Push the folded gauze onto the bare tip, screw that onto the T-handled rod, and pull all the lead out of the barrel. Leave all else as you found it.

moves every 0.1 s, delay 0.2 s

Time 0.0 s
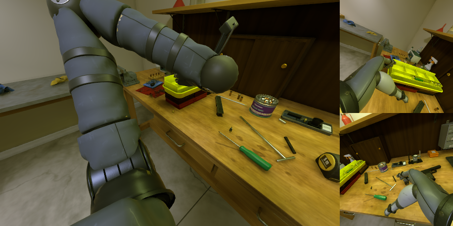C536 R587545265464562570586493550096t515488623i521606624m504606625r487607622l472604602e609572165 L524536361544545578585508448096t515512623i521394624m504394625r487393622l472396602e453495329 E562536

hold
Lm500502500
Li498500500m500519499r500511501l500502501
Li496500500m500544485r500542494l502524507
Li495500500m502554462r502563467l506554496
Lm502539457r503549448l507560467
Li498500500m502515471l504536455
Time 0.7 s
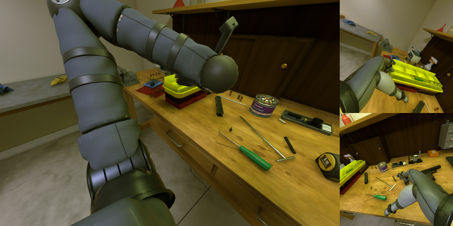C536 R587545265464562570586493550096t515488623i521606624m504606625r487607622l472604602e609572165 L524536361544545578585508448079t515512623i517394624m504441607r488440612l475426609e453495329 E562536

Lm501504488l501509467
Lm500501494r500500496l500499486
Lm500500496r500499495l501500495
Rm500498500 Ll501499497
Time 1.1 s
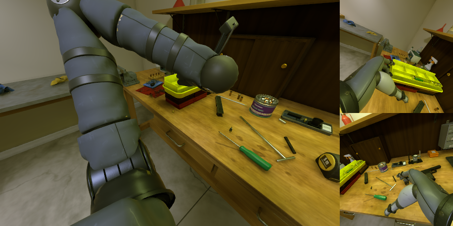C536 R587545265464562570586493550096t515488623i521606624m504606625r487607622l472604602e609572165 L524536361544545578585508448071t515512623i515395624m506457577r490461570l478462563e453495329 E562536

Ri498500500m500481499r500489501l500498501 Lr500500498
Ri496500500m500456485r500458494l502476507 Lr500500499
Ri495500500m502446462r502437467l506446496
Rm502461457r503452448l507440467
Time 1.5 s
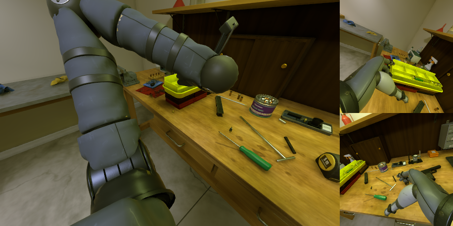C536 R587545265464562570586493550090t515488623i519605624m504582622r487588622l472596606e609572165 L524536361544545578585508448072t515512623i515394624m506456575r490460566l479461560e453495329 E562536

Ri498500500m502484471l505464455
Rl501491467
Rm500499494l500501486
Rt500501500i500499500m500500495r500500495l500501495 Lt500499500i500501500
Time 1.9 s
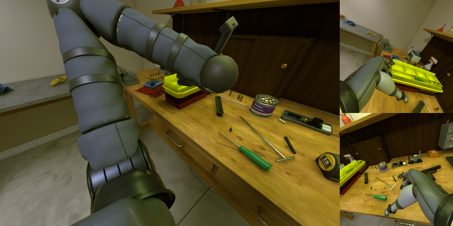C536 R587545265464562570586493550071t515488623i515605624m506543580r490540572l479537569e609572165 L524536361544545578585508448072t515512623i515394624m506456575r490460566l479461560e453495329 E562536

Rt500509501i500491501l500501497 Lt500491502i500509502
Rt500514501i500488501 Lt500487501i500512501
Rt500514499i500485495 L500499500t500486499i500515496
R500499500t500512493i500486488 Lt500489494i500512491
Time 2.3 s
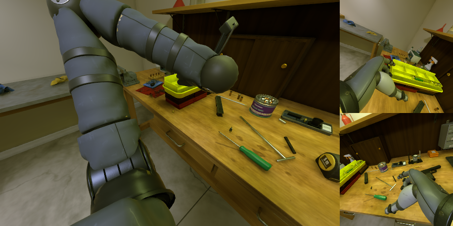C536 R587545265464562570586493550062t515494624i515599625m506543574r490540566l478539560e609572165 L524536361544545578585508448063t515507624i515401625m506456575r490460566l479461560e453495329 E562536

Rt500513485i500487484 Lt500489488i501513483
Rt501510485i501490489 Lt501489484i501511487
Rt501511490i501490495 Lt501488488i501510493
Rt501511496i501490499 Lt501488494i501510499
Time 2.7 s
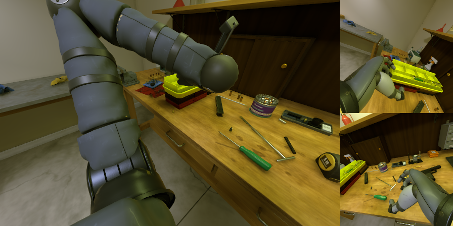C536 R587545265464562570586493550031t516514611i516577609m506543574r490540566l478539560e609572165 L524536361544545578585508448033t516487613i516423609m506456575r490460566l479461560e453495329 E562536

Rt501509498i501494499 Lt501491498i501505500
Rt501506499 Lt501492500i501505500
Rt500501499i501495498m500500499r500501499l501500499 Lt499502499i500503498m500500499
Rt499497500i500498500m500500501r500501500l501500500 Lt500496498i501509496m500500497r500499498l500500498
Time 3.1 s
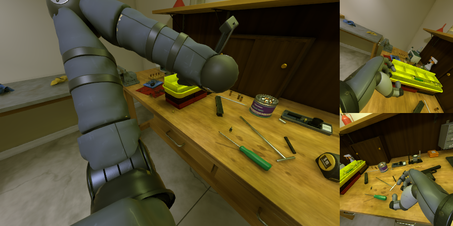C536 R587545265464562570586493550015t517526606i517568607m506543574r490540566l478539560e609572165 L524536361544545578585508448016t517475607i517431608m506456575r490460566l479461560e453495329 E562536

Rt500501500m500500501 Lt500499500i500501500m500500499r500499500l500501500
Rt500503499i500497499m500501500 Lm500500501r500500501l500500501
Rt501511497i502490496m500500497r500500497l500500498 Lt500499500i500501501m500500501r500500501l500500501
Rt500502500i500498500m500501500r500499500l500499500 Lt501492497i502509497m500500498r500500497l500499498
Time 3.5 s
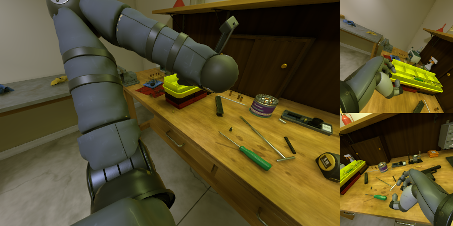C536 R587545265464562570586493550013t517527606i517566607m506543574r490541566l479539560e609572165 L524536361544545578585508448012t517473606i518435607m506456573r490460566l479461559e453495329 E562536

Rt500499501i499504502m500500501l500500501 Lt500499500i499499500m500500501r499500500l501500500
Rm500500502l500500501 Li499496501r500500501l500500501
hold
hold
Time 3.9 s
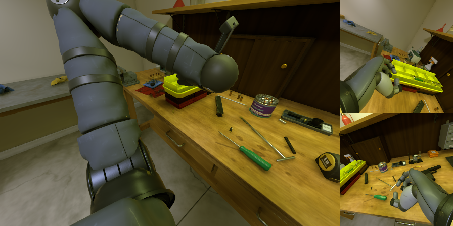C536 R587545265464562570586493550010t517529606i518565607m506544574r490540566l479539560e609572165 L524536361544545578585508448009t517470606i518436607m506457574r490460566l479461559e453495329 E562536

hold
R500499500 L500499500
R500496500e500496500 L500495500e500495500
R500490500e500490500 L500490500e500490500
R500485500e500485499 L500486499e500485500
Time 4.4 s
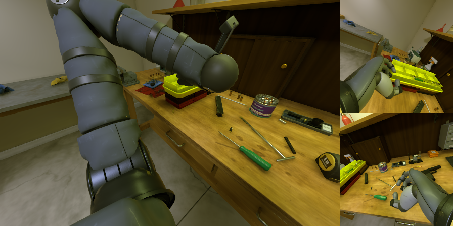C536 R587545266464562570586493550011t517528606i517566608m506543574r490540566l479539560e609572165 L524536361544545578585508448011t517471606i518435607m506456575r490460566l479461560e453495329 E562536

R499482499e500482500 L499482499e500482500
R500478499e500478501 L500477500e499479500
R500473500e501475502 L500473500e498478499
R500474500e501475502 L500475500e498478499
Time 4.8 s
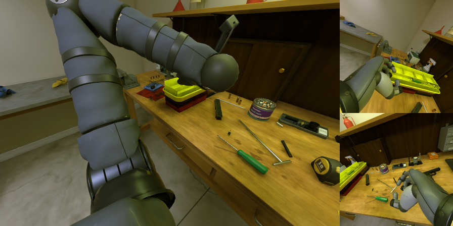C536 R587544265464562570586493550011t517528606i517566608m506543574r490540566l479539560e610571165 L524535361544545578585509448011t517471606i518435607m506456575r490460566l479461560e453495328 E562536

R499478500e500478501 L500478500e499478499
R500480500e500480500 L500479500e500479500
R500479500e500479500 L500479500e500479500
R500480500e500480499 L500480500e500479501
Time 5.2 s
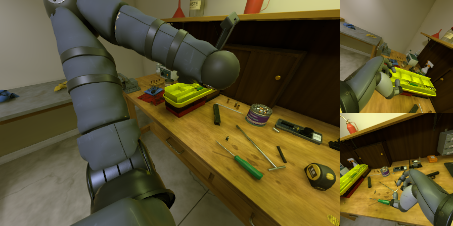C536 R587543265464562570586493550011t517528606i517566608m506543574r490540566l479539560e610570166 L524534361544545578585509448011t517471606i518435607m506456575r490460566l479461560e452495328 E562536

R500480500e500479499 L500480500e500479500
R500480500e500480500 L500480500e500480500
R500480500e500481500 L500480500e500480500
R500479500e500480500 L500479500e500480500
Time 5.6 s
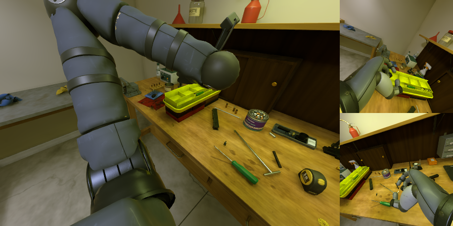C536 R587543265464562570586493550011t517528606i517566608m506543574r490540566l479539560e610570165 L524534361544545578585508448011t517471606i518435607m506456575r490460566l479461560e453495328 E562536

R500480500e500480500 L500479500e500480500
R500480500e500480500 L499480500e500480500
R500480500e500480500 L499480500e500479500
R500478500e500479500 L500479500e500478500
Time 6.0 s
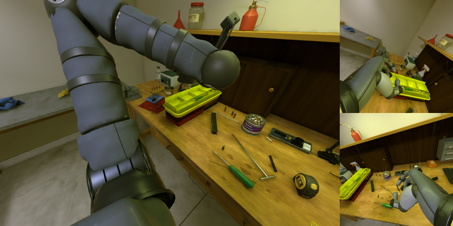C536 R587543266464562570586493550011t517528606i517566608m506543574r490540566l479539560e610570166 L524534361544545578585508448011t517471606i518435607m506456575r490460566l479461560e452495328 E562536

R499478500e500478500 L500478500e500478500
R500479500e500479499 L500479499e501478500
R500479500e500479499 L500478499e500479500
R500480499e500480500 L500479500e500480500
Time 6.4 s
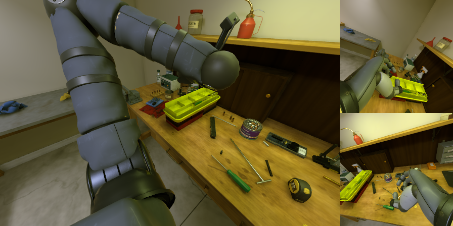C536 R587543266464562570586493550011t517528606i517566608m506543574r490540566l479539560e610570166 L524534361544545578585508448011t517471606i518435607m506456575r490460566l479461560e452495328 E562536

R500480499e500480500 L500480500e500480500
R500479500e500480500 L500480500e500480500
R500480500e500480500 L500480500e500480500
R500481500e500480500 L500481500e500480501
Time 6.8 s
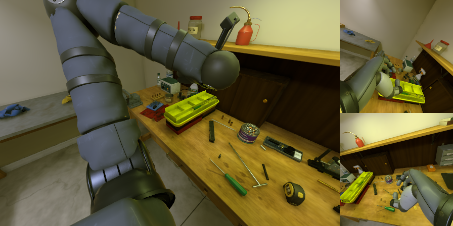C536 R587543265464562570586493550011t517528606i517566608m506543574r490540566l479539560e610570165 L524534361544545578585508448011t517471606i518435607m506456575r490460566l479461560e452495328 E562536

R500483500e499482499 L500483500e501480501
R500486500e499485498 L500487500e503481502
R500492500e499490498 L500491500e502487502
R500496500
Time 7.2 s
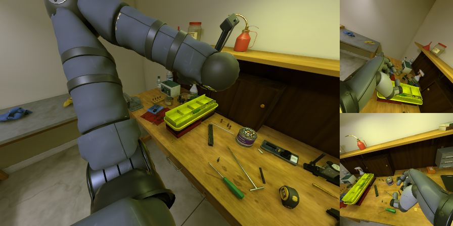C536 R587544265464562570586493550011t517528606i517566608m506543574r490540566l479539560e610571165 L524535361544545578585508448011t517471606i518435607m506456575r490460566l479461560e453495328 E562536

R500499500
hold
hold
hold
